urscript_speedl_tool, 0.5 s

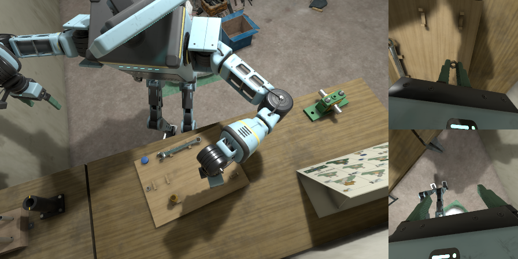R -648 726 461, 0 100 0, -99 0 16, 110. L 2 864 197, 0 100 -1, 25 -1 -97, 16. Base. Camera 973, -7 91 42, 100 8 0

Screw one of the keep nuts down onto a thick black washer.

speedl(in_tool([0.000, 0.000, 0.000, 0.00, 0.00, 0.00]), a=5) # right
rq_move(0) # right
speedl(in_tool([0.265, -0.082, -0.012, 0.00, 0.00, -0.39]), a=5) # left
rq_move(233) # left
set_base([0.000, 0.000, 0.000])
